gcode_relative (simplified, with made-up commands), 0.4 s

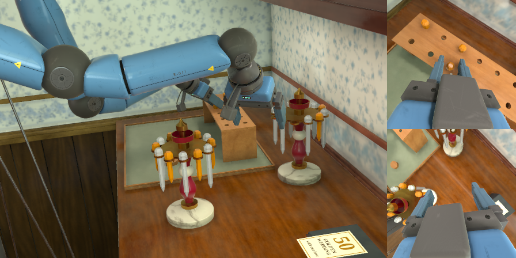R 640 227 276, 2 54 -84, 100 -4 0, 94. L 351 726 137, 42 61 -67, 83 -56 0, 37. Base. Camera 897 -709 637, -38 85 -36, 92 38 -8

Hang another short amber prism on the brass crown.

T2 G91 G1 X0.1 Y0.2 Z-0.7 A-0.2 B0.0 C0.0 S7.5
